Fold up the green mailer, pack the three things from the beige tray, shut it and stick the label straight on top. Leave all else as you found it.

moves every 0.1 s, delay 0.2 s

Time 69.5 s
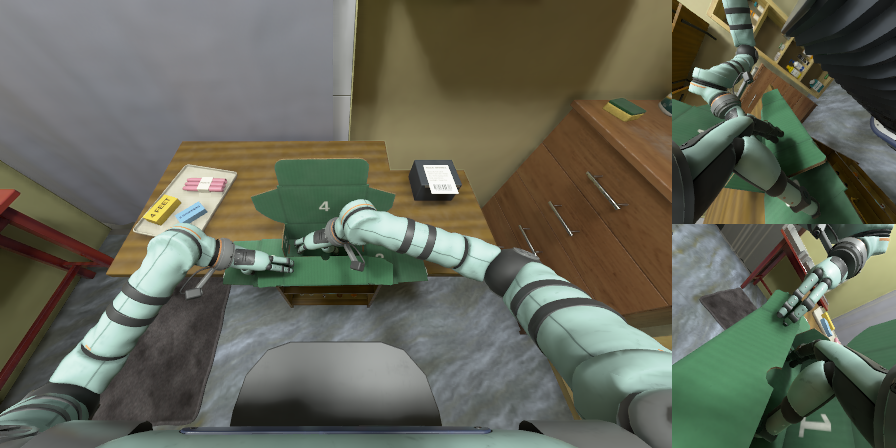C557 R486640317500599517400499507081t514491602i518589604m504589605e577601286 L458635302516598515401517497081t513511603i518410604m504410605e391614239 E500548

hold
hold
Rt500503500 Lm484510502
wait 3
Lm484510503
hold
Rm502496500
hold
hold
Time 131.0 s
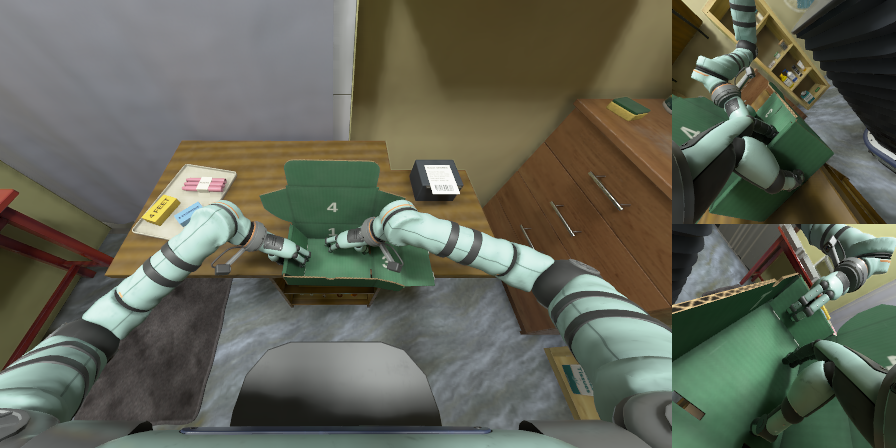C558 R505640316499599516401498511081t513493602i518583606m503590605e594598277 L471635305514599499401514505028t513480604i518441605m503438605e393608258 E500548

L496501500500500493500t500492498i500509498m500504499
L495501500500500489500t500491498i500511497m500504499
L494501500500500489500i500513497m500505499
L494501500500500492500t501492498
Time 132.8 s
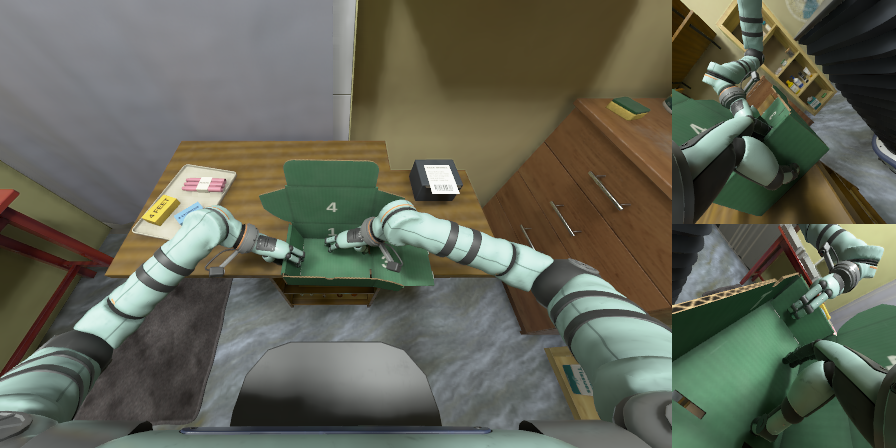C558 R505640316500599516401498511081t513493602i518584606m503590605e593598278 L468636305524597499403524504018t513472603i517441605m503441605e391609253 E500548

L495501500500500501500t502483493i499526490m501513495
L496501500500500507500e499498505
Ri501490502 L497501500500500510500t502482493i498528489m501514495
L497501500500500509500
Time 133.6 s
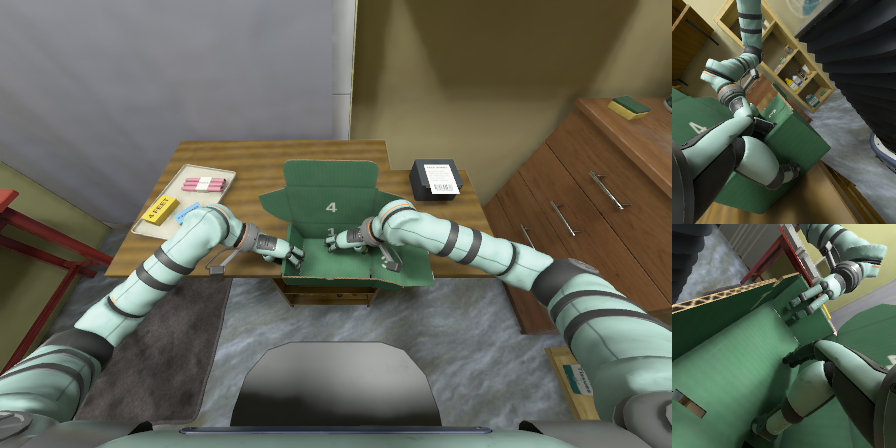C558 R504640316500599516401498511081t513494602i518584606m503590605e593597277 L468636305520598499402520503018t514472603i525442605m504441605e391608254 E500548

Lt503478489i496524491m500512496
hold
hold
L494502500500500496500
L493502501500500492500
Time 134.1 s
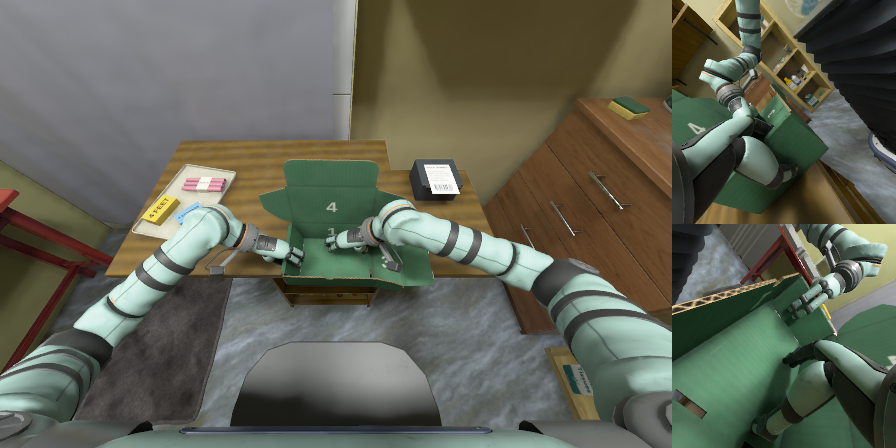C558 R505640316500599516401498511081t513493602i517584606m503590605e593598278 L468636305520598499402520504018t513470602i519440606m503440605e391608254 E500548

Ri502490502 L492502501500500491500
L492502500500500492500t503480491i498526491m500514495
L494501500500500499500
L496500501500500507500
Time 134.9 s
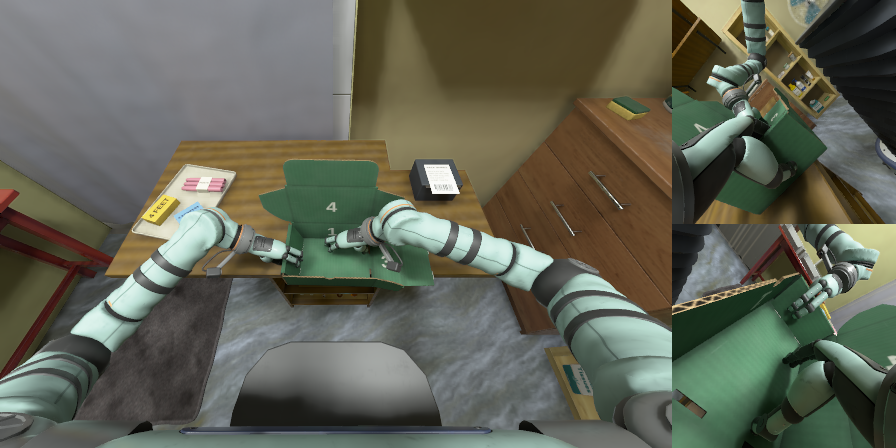C558 R505640316500599516401498511081t513494602i517584606m503590605e593598278 L467636305525597499403525505017t512468602i517438606m502438605e390609253 E500548

hold
hold
hold
hold
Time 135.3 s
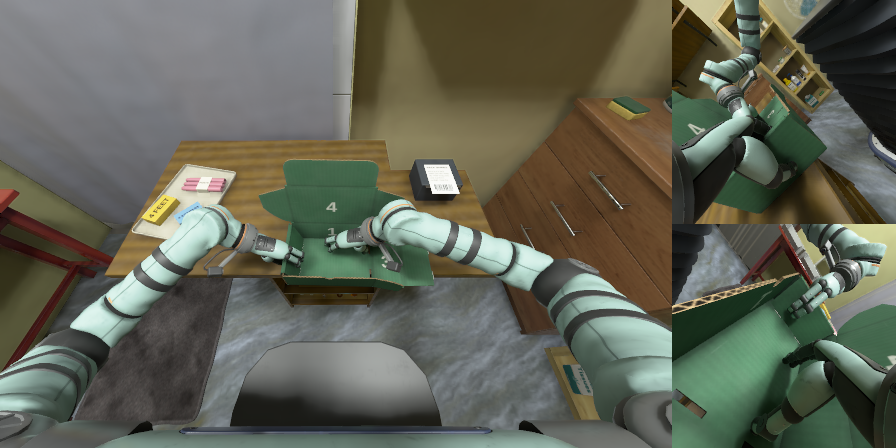C558 R505640316500599516401498511081t513494602i518584606m503590605e593598278 L467636305520598499402520505017t512469602i517439606m503438605e390608254 E500548

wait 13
Lt505479489
hold
hold
hold
Ri502491502
hold
hold
hold
hold
Ri502491501
Ri502492501
hold
hold
Ri502491502
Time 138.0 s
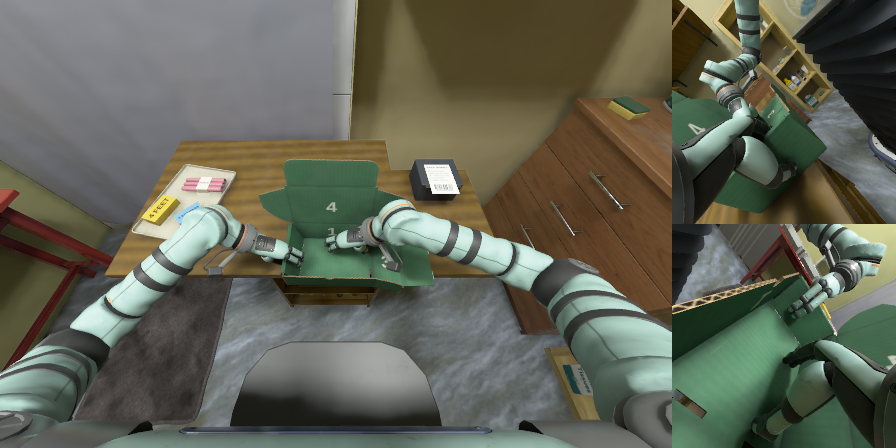C558 R505640316500599516401498511081t513493602i518584605m503590605e593598278 L467636305520598499402520505017t512468602i517439606m502438605e390608254 E500548

Ri502490502
Ri502489502
hold
hold
hold
hold
hold
hold
hold
Lt506480489m500514495
hold
hold
hold
hold
hold
hold
hold
hold
hold
hold
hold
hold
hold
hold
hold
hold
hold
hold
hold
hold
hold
Lt505480490i500526491m502514496
hold
hold
hold
hold
hold
hold
hold
hold
hold
hold
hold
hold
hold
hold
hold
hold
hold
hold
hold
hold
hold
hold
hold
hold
Ri501490502
hold
hold
hold
hold
hold
hold
hold
hold
hold
Ri502490502
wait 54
Lt506481490m501514495
hold
hold
hold
hold
hold
hold
hold
hold
hold
hold
hold
hold
hold
hold
hold
hold
L495500501500500498500
L496497501500500495500
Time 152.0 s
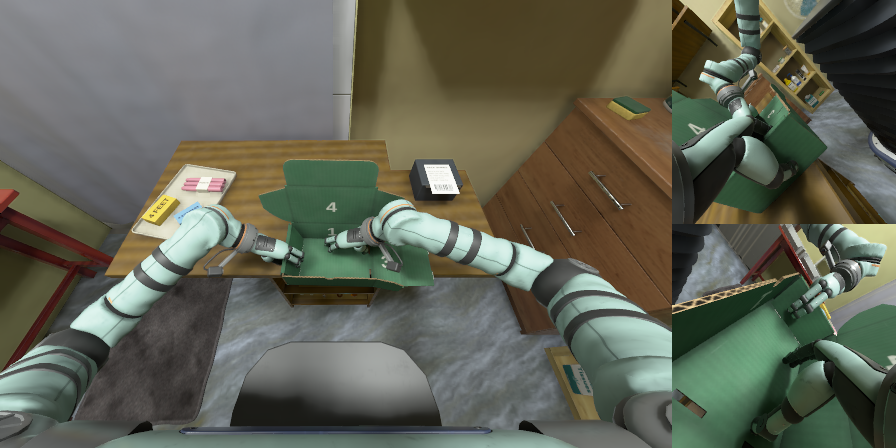C558 R505640316500599516401498511081t513494602i518584605m503590605e593598278 L467636305520598499402520505017t513469602i517439606m504439605e390608254 E500548

L497495500499500494500
L498494500500499494500
Rt503500500 L498493500
Lt505478489m500511496
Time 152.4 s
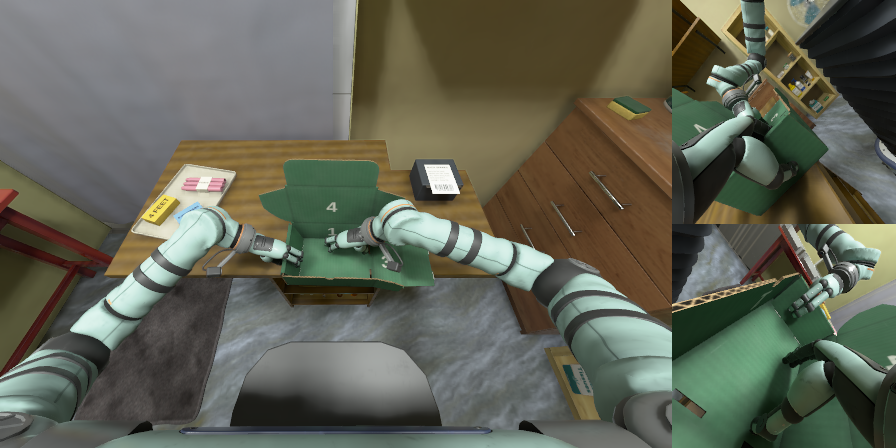C558 R505640316500599516401498511081t514493602i518584606m503590605e594597277 L468635305527596498404527505017t513470602i517441606m504440605e390609252 E500548

L498494499500500499500
L498495500
hold
hold
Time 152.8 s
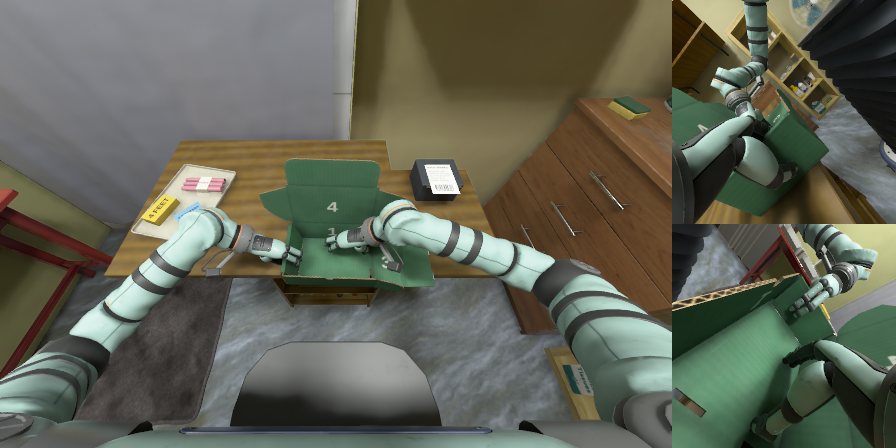C558 R505640316499599516401497511081t514493602i518584606m503590605e594597277 L468635305529596499404529505016t513470602i517442605m503441605e391609251 E500548

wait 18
Ri502490502
hold
hold
hold
hold
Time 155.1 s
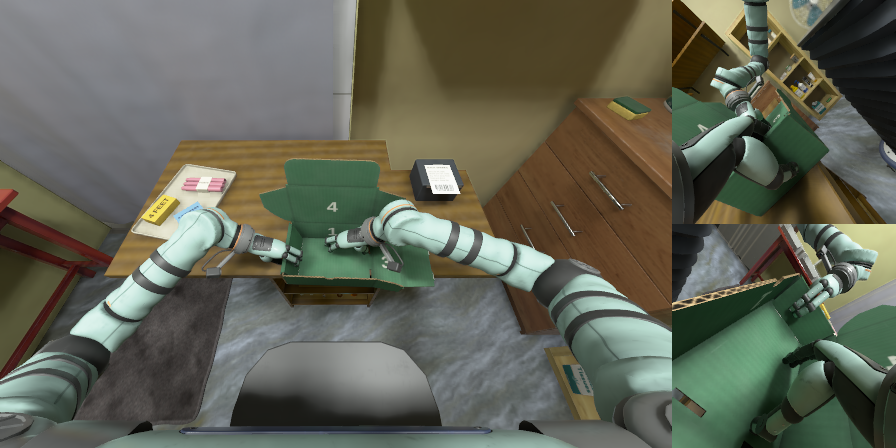C558 R505640316499599516401498511081t514493602i517584606m503590605e594597277 L468635305529596499404529505015t513470602i517442605m503442605e391609251 E500548

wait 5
Lt506477489i500521492m501509497
Lt506480491i500518493m501508497
L501495500500500503500t502491497i499508498m500503499
L503494501500500506500t499500500i499500500m499500500
L505494502501500509500t500501500i499499500m499499500
L506495501501500512500t500500499i500498500m500498500e503494518
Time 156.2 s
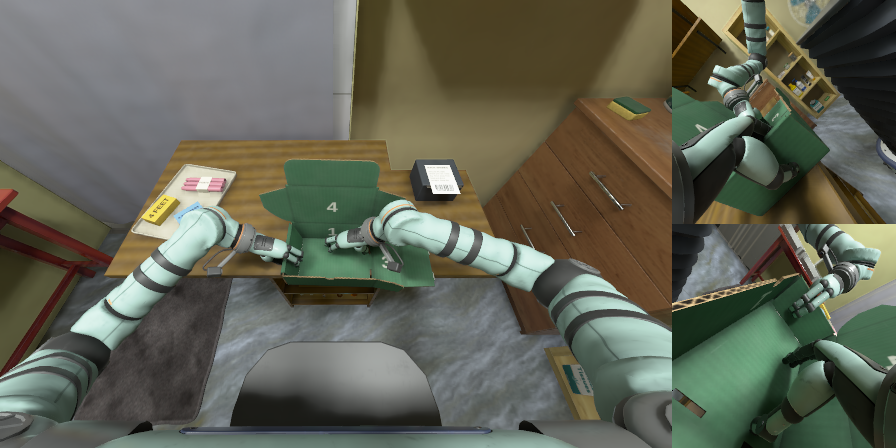C558 R505640316500599516401498511081t514493602i517584606m503590605e594598277 L468635305525597499403525505017t513472603i517442605m504442605e391609253 E500548

L507498500500500514500t500500499i500497500m500497500
L507499500500500515500t499500499i500496500m500496500
L506500500500500516500
L506500500501500515500
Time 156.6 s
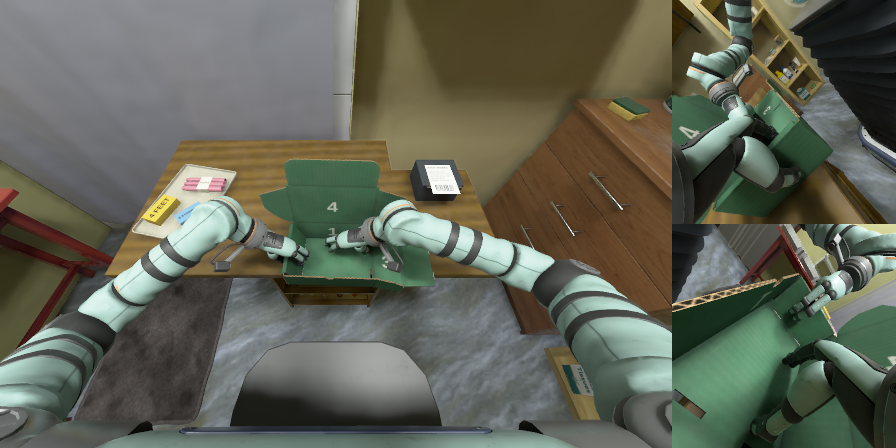C558 R505640316499599516401498511081t514493602i517583606m503590605e594598277 L470634306506600500400506505026t513477603i517439606m503439605e392606260 E500548

L505500500501500510500t499496499
L504499499t499500500i501500499m500501500
L502499499t500502501i501501500m500505500
L500499500i501500500
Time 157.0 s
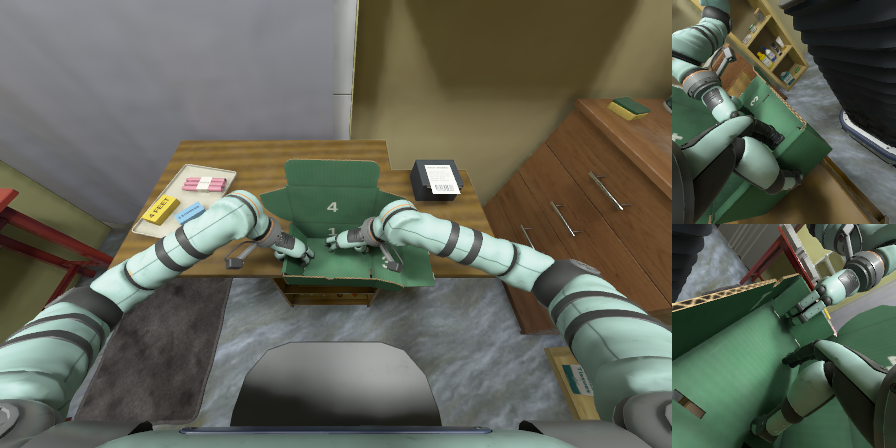C558 R505640316499599516401498511081t514493602i517583606m503590605e594598277 L471635306488599501401488505031t513481604i517436606m503436605e394602270 E500548

L499499500t501491499i500506500m500501500
L499499500t502476493i499514497m500504498
L498499500500500499500t503467487i499521494m501509497
L498499500500500498500t503469487m501509497
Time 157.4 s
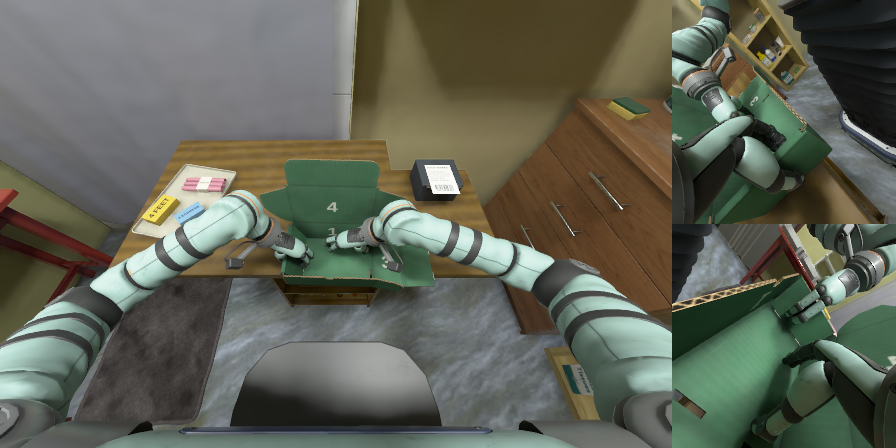C558 R505640316500599516401498511081t514493602i517583606m503590605e594598277 L471635306488599501401488505029t513480604i518439605m503439605e394601270 E500548

L499499499500500496500t503470487i500518494m500509498
L498499499500500496500
Ri502491501 L498499500499500496500t503471486i500518493
L498499500499500495500i499517493m500508497
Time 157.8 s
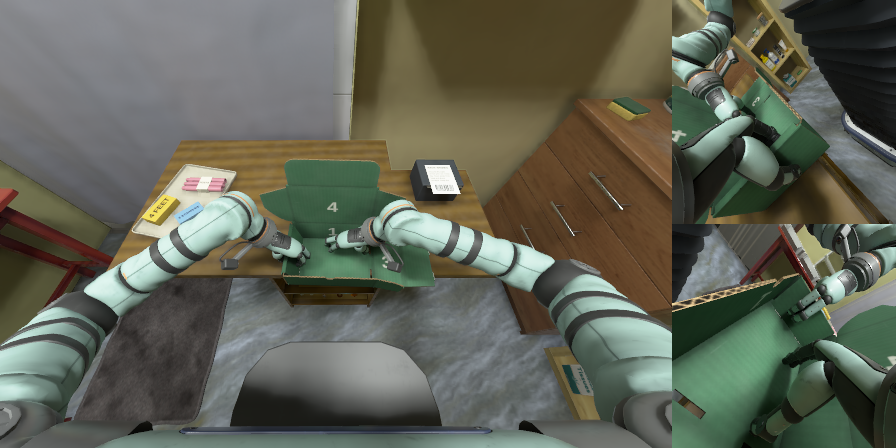C558 R505640316499599516401498511081t514493602i517583606m503590605e594598277 L470635306492600501400492505015t513473603i518446604m504445604e393602267 E500548

L498499499500500495500t502474487
L498498499500500495500t502473487i498519492m501510496
Ri502490502 L498498499500500496500
L499498500500500497500
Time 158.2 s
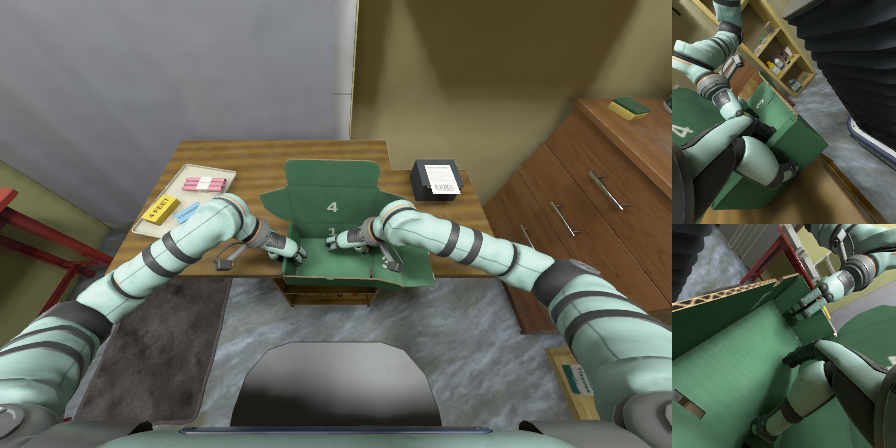C558 R505640316500599516401498511081t514493602i517583605m503590605e594598277 L468635306500600500400500505011t513469602i517446604m503446604e391603264 E500548

Li501517493m500508497
hold
hold
hold
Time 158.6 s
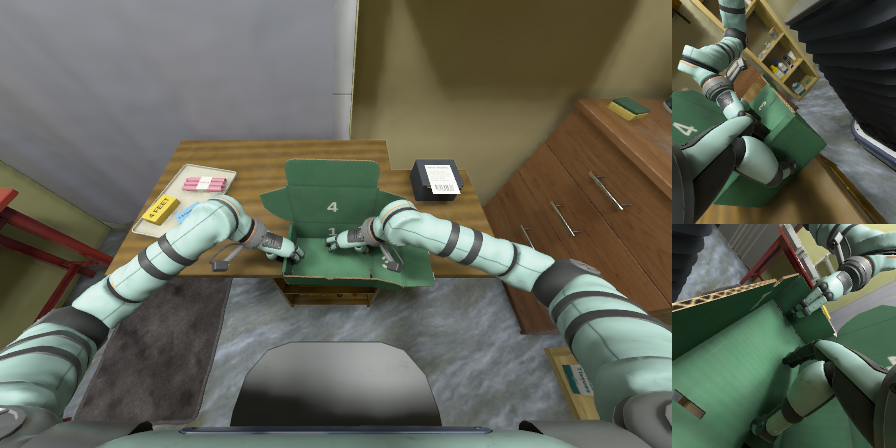C558 R505640316499599516401498511081t513493602i517583606m503590605e594598277 L468635306503600500400503505004t512466602i513451603m504450603e390603262 E500548

hold
hold
hold
Ri503490502
hold
hold
hold
hold
Lt502476488
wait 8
Ri502491502 Lt502477488i503518492m500508496
hold
hold
hold
Ri502491501
Ri502492501
hold
hold
hold
Ri502491502
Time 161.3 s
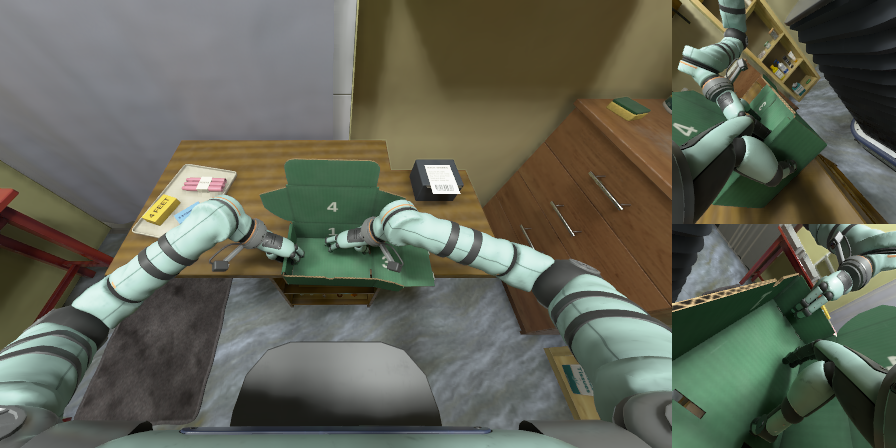C558 R505640316499599516401498511081t514493602i517583606m503590605e594598277 L468635306503600500400503505003t512466602i514451604m503450603e390603262 E500548

Lt501477488
Ri502490502
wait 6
L502499501500500504500
L502500501501500508500
L503500501501500510500e506497513
L502501501500500510500
L501501501500500507500
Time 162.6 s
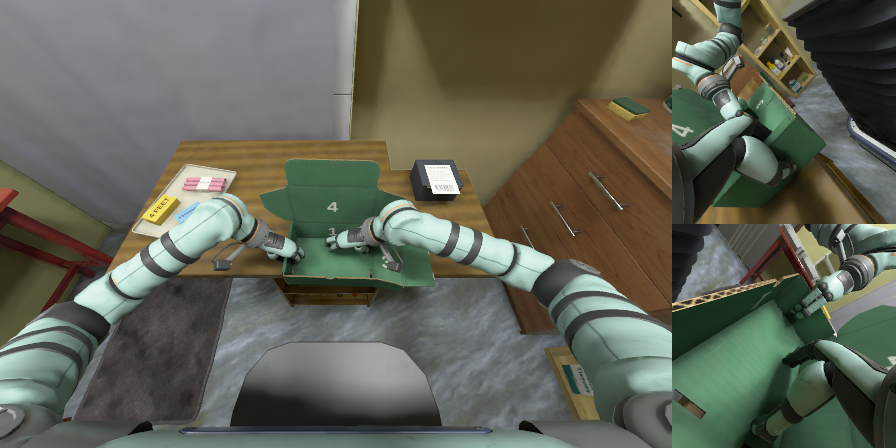C558 R505640316499599516401498511081t513493602i517583606m503590605e594598277 L468635306498600500400498505003t511467602i514451604m503450603e391602264 E500548

hold
hold
Lt500476488
hold
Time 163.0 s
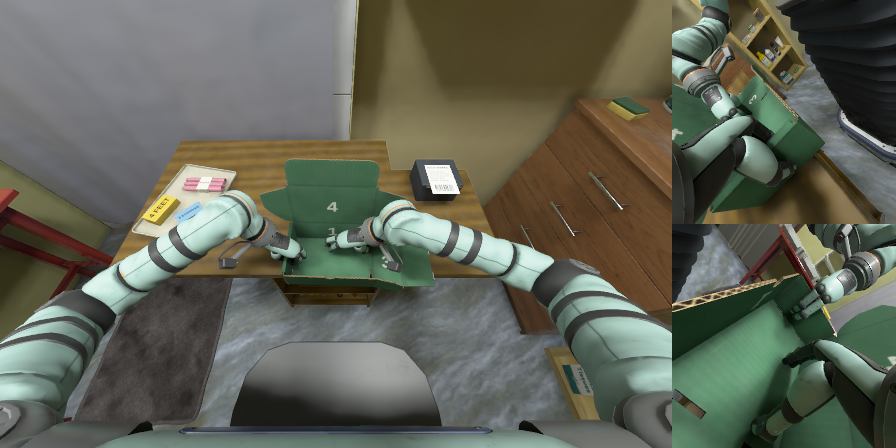C558 R505640316500599516401498511081t513493602i517583606m503590605e594598277 L468635306488599501401488505004t511467603i514451603m503451602e392601268 E500548

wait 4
Ri503491502
hold
hold
hold
Ri503491501
hold
Ri503492501
hold
Ri503491502
Ri503490502
hold
hold
hold
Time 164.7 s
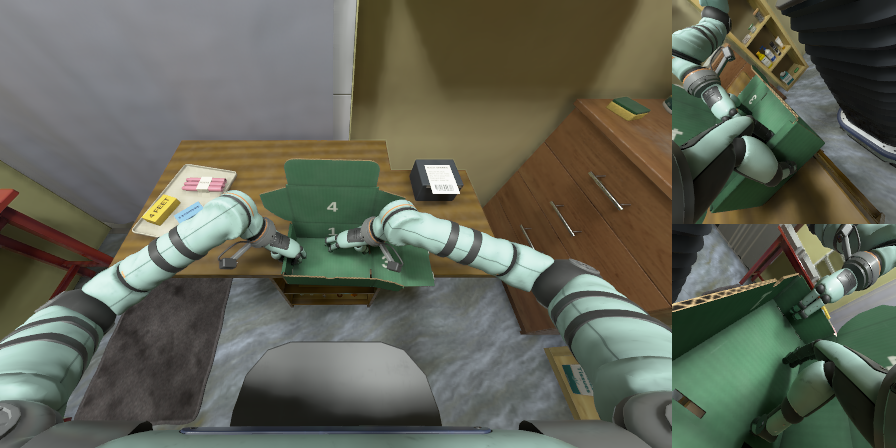C558 R505640316500599516401498511081t513493602i518583606m503590605e594598277 L468635306488599501401488505004t511467603i514451603m503451602e392601268 E500548

hold
hold
hold
Lt500475487
hold
hold
hold
Ri502490502
hold
hold
hold
hold
hold
hold
hold
hold
hold
hold
hold
hold
Lm501506497
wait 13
Ri503490502
hold
hold
hold
hold
Ri503491501
hold
hold
hold
Ri502490502
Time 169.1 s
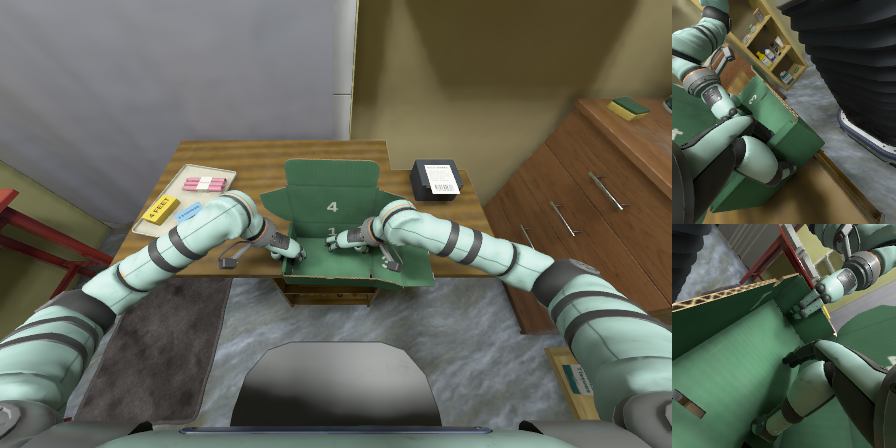C558 R505640316500599516401498511081t513493602i517583606m503590605e594598277 L468635306488599501401488505004t511467603i514451603m503451603e392601268 E500548

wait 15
Lt500474486m500506498
hold
hold
Ri503490502
hold
hold
hold
hold
hold
hold
hold
R501501499 Lt499477488i503515493m500504498
R501493499499499499500t501509504i501491502m500497500 Lt498481491i503512495m500503499
R497484501499499500500t498515503i500491500m500492500 Lt497485493i502509497m500502500
R492477503500499502500t497516502i498495499m500488500 Lt497487494i501506498m501501500
R490476503500498503500t498509499i499497498m500488500 Lt497488495i501505499m501501500
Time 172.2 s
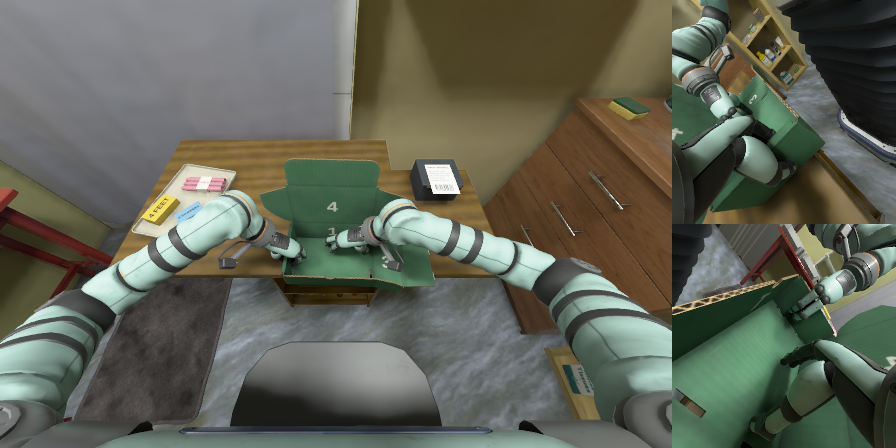C558 R505639316500599516401498511076t516495603i519577607m503589605e594597277 L468635306488599501401488505004t511467603i517451604m502450603e392601268 E500548

R488478503499498503500t499505499i499495499m500488500 Lt497490496i501504499
R487479502499498503500t500500499i500498499m500490500e491496509 Lt498491497i500504499
R486480502499499504500t500501500i500497500m500495500 Li500504499m500501500
R484481502499499504500t500502500m501500500 Lt498490497i500505499m500503500
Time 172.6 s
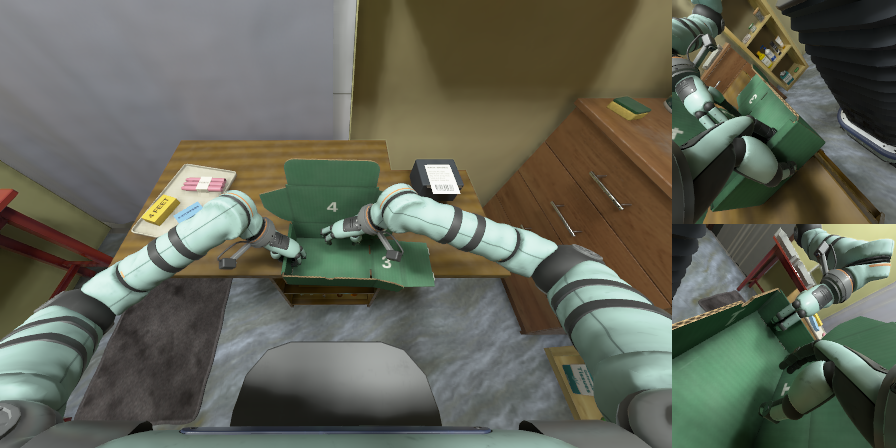C558 R501629317496599515401495509050t513510605i518571606m503574605e593593282 L468635306488599501401488505005t511468603i518450604m503450603e392601268 E500548

R481481501500498503500t500508500i500495500m500499500
R480484500500498503500t500501500i500499500
R479488500499499503500m500498500
R478493500499499503500t500497500
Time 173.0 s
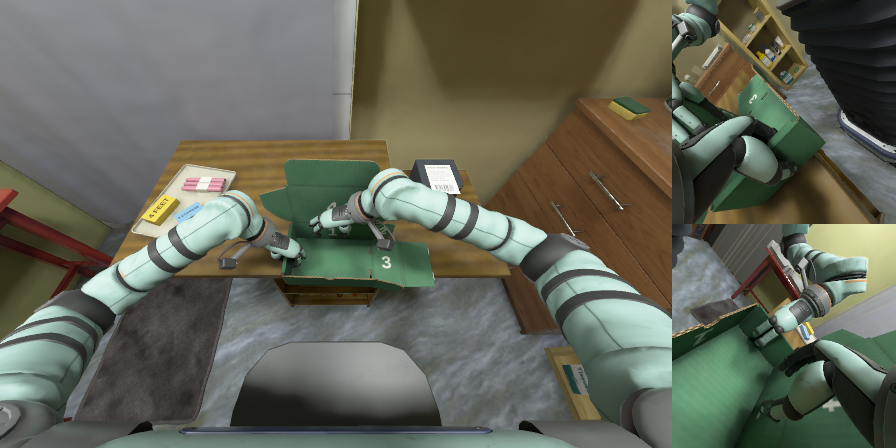C558 R493621318491599514401490506043t513512604i518567605m504570605e587591287 L468635306488599501401488505005t511468603i519450605m503450604e392601268 E500548

R477497500i500501500 Li499504498m500502499
R475499500 Lt499490496
R476500500
R486500500
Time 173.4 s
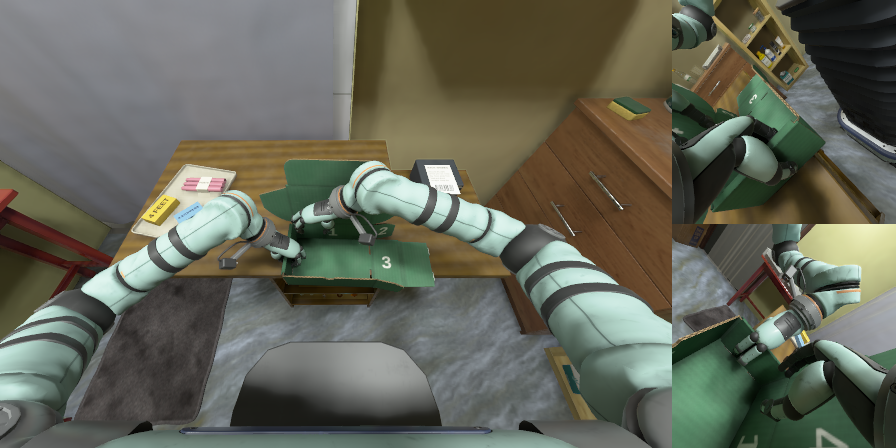C558 R483618319487598512401486505043t513512604i518567605m504568605e580591291 L468635306488599501401488505005t511468603i518450605m503450604e392601268 E500548

R496499499
hold
hold
hold
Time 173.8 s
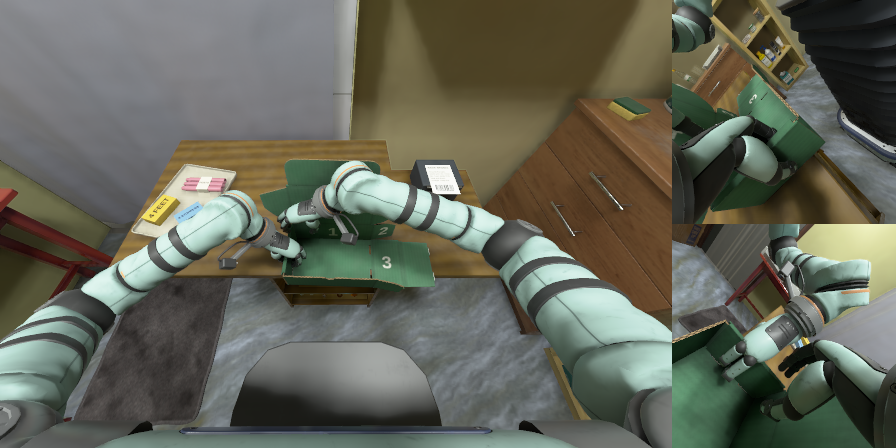C558 R476618319487598512401486505044t513511604i518567605m504568605e574591293 L468635305488599501401488505005t511467603i518450604m503449604e392601268 E500548

hold
R501499500
hold
R501499500
Lt499491497m500503499
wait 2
R501504500
R501509500
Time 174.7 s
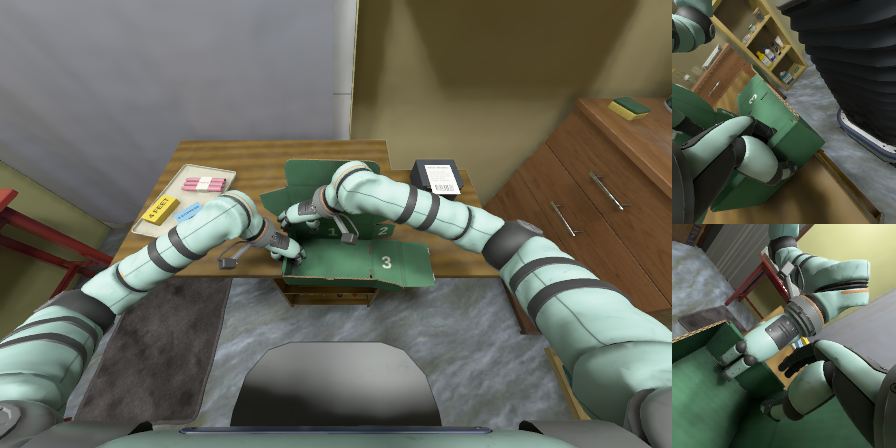C558 R477618319487598513401486505044t513511604i518567605m504568605e574591292 L468635306488599501401488505005t511468603i518450604m503450604e392601268 E500548

R500510499
R500510499
R501509499
R501511499
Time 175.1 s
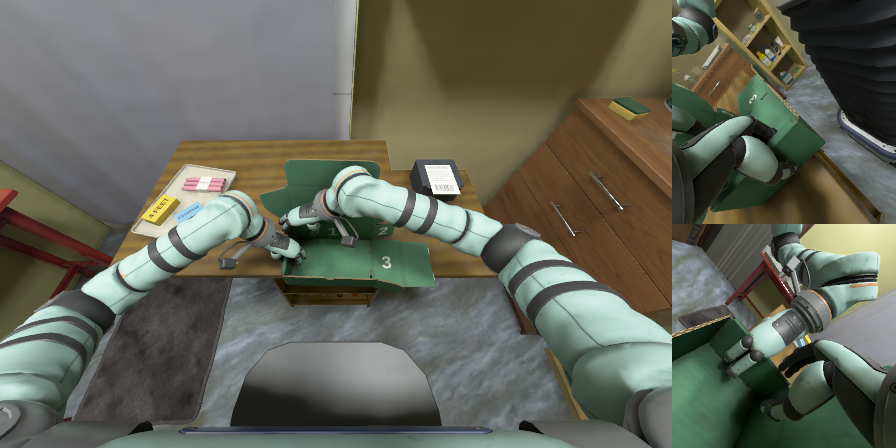C558 R477621319487598513401486505044t513511604i518567605m504568605e573593291 L468635306488599501401488505005t511468603i518450604m503450604e392601268 E500548

R501513500
R500514500m500499500 Lt500491496i500504499
R500514500
Ri502498501
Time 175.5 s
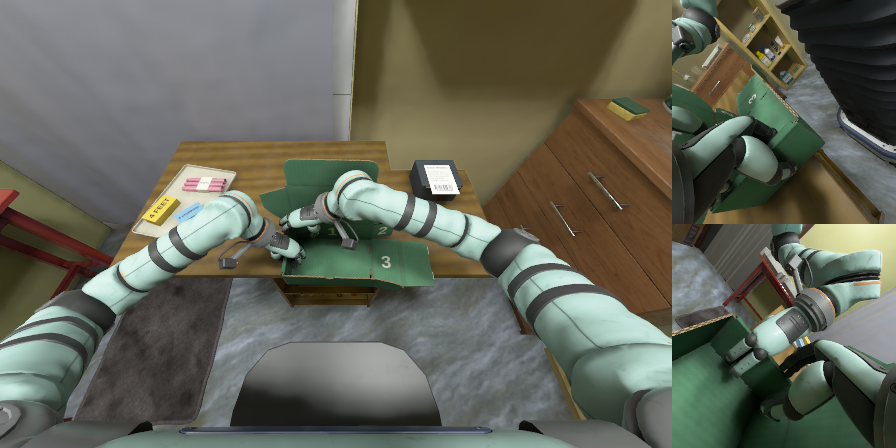C558 R476623320484598513402483505045t513511604i517569605m503569605e574594291 L468635306488599501401488505005t511468603i518450604m503450604e392601268 E500548

Rm501497500 Lt501490497
hold
L500500500500500499500t501492498i500502500
Ri503497502 L500500500500500495500t500497499i500501500m500501500
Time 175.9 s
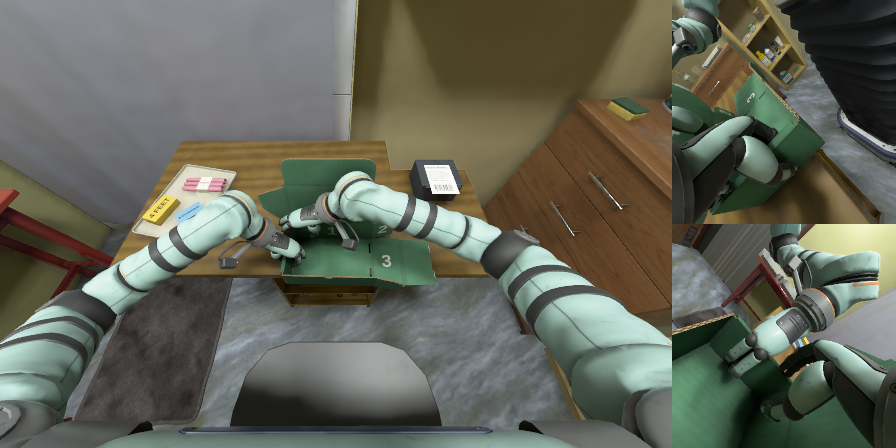C558 R476623320482598513402482505045t513511604i517569605m503569605e574595291 L468635306488599501401488505006t512469603i518450604m503450604e392601269 E500548

Rm501496500 L499500500499500491500t500501500i500499500m500499500
Ri503496502 L498500500499500489500i500498500m500498500
R501514500m500494500 L498499500500500489500t500501499i500497500m500497500
Ri502493501 L498499500500499489500t500501499i500497500m500497500
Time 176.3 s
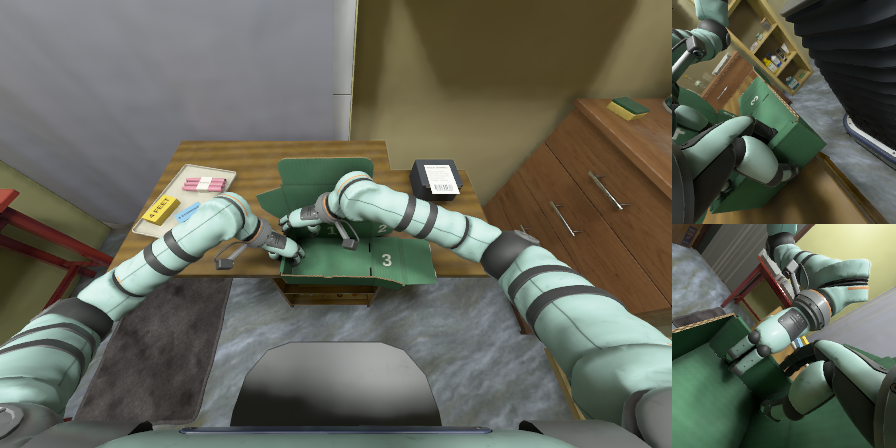C558 R476623320482598513402481505047t513511604i517571606m504571605e574595290 L468635306497600500400497505008t512471604i518450604m503450604e391602266 E500548

Ri502492500m500492500 L499496500500499489500t500503499i500497500m500497500
Ri502491500m500491499 L500481496503500492500
Ri502490499m500490499 L500466491507499496500t500502500i500499500e490495492
Ri502490499m499491499 L498463485509499498500
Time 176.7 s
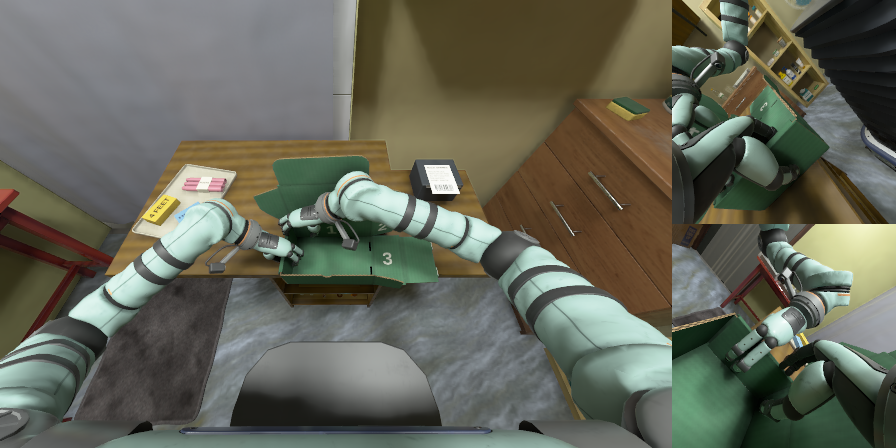C558 R476623320482598513402481505047t513511604i518571606m504571606e574595290 L468633306514599501401514504015t511473603i518446604m503446604e390605259 E500548

Rm499492499 L497467482508499498500t500499500
Ri502493500 L498480488504499498500t501502501i500498500m500498501
L499493496t501503501
Ri502493501m500504501 Lt501504501i500498501m500498501
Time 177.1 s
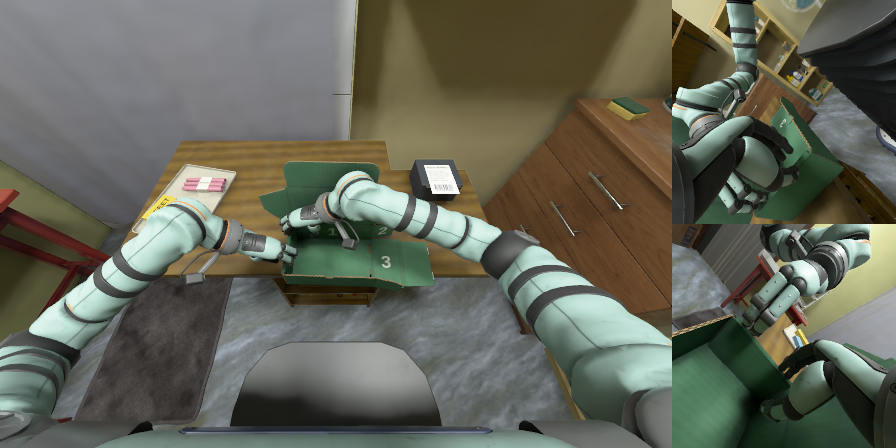C558 R476623320482598513402481505042t513511604i518567605m503565605e574595290 L467620300517598512402517504016t511475603i518446604m503446604e384602254 E500548

Rm500506501 Li500498501m500498501
hold
hold
Ri502491501 L499499501
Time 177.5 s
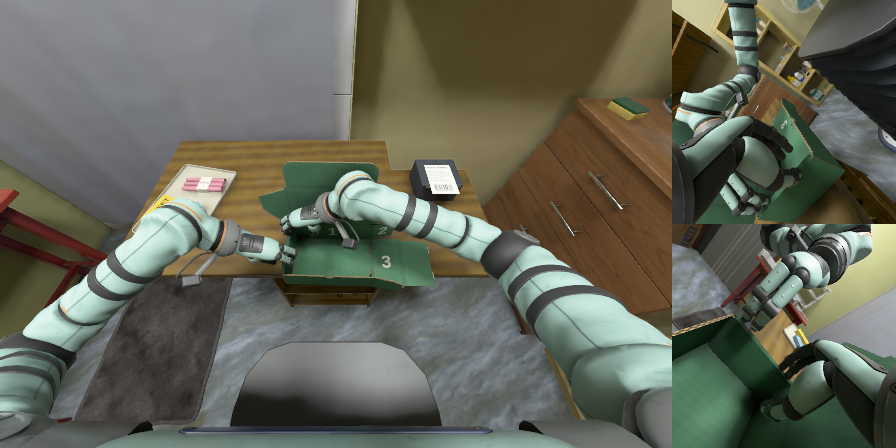C558 R476623320482598513402482505043t513511604i518569605m503566605e574595290 L467618299518598513402518504023t512478604i518443605m503443605e383601254 E500548

Ri501490501 L498499501
Ri501488500
Ri501484500
hold
